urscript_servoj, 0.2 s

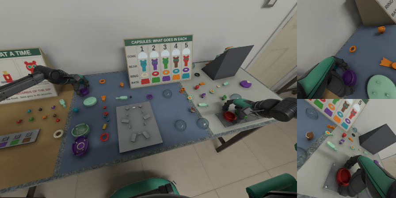R joints 81 116 -106 120 -124 27 -146, 335 -508 24, 0 -4 -100, 98 -17 1, 65, tips 15 6 125, 24 86 125, 6 87 125, -10 41 61, -21 40 57. L joints 80 39 -86 64 74 -41 9, 676 219 20, 1 1 -100, -94 34 -1, 51, tips 15 -12 124, 24 -75 126, 7 -79 125, -10 -40 66, -21 -39 60. Torso joints 245. Base. Head -14 42. Camera 134 -20 494, 63 -18 -75, -24 -97 3
servoj([1.4193, 2.0275, -1.8449, 2.0967, -2.1709, 0.4686, -2.5543]) # right
rq_move(81) # right
set_thumb([0.015, 0.006, 0.125]) # right
set_index([0.024, 0.086, 0.125]) # right
set_middle([0.006, 0.087, 0.125]) # right
set_ring([-0.010, 0.041, 0.061]) # right
set_little([-0.021, 0.040, 0.057]) # right
servoj([1.3882, 0.6741, -1.5049, 1.1168, 1.2988, -0.7076, 0.1625]) # left
rq_move(121) # left
set_thumb([0.015, -0.012, 0.124]) # left
set_index([0.024, -0.075, 0.126]) # left
set_middle([0.007, -0.079, 0.125]) # left
set_ring([-0.010, -0.040, 0.066]) # left
set_little([-0.021, -0.039, 0.060]) # left
set_torso([0.245])
set_base([0.000, 0.000, 0.0000])
set_head([-0.2449, 0.7343])

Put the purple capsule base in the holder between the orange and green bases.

rq_move(83) # right
set_thumb([0.015, 0.007, 0.125]) # right
set_index([0.024, 0.087, 0.125]) # right
set_middle([0.006, 0.086, 0.125]) # right
set_ring([-0.010, 0.041, 0.062]) # right
set_little([-0.021, 0.039, 0.058]) # right
rq_move(166) # left
set_thumb([0.016, -0.022, 0.123]) # left
set_index([0.023, -0.075, 0.125]) # left
set_middle([0.007, -0.075, 0.124]) # left
set_ring([-0.010, -0.040, 0.063]) # left
set_little([-0.021, -0.039, 0.058]) # left
set_base([0.000, 0.000, 0.0003])
